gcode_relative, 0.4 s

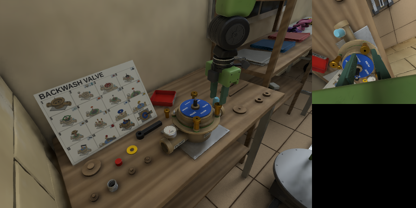R 724 56 166, 0 -1 -100, -42 91 -1, 39. Base. Camera 911 567 529, 7 -82 -57, -99 -1 -11

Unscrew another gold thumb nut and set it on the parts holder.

G91 G1 X-3.3 Y2.3 Z-25.9 A0.1 B0.2 C-6.0 S13.1
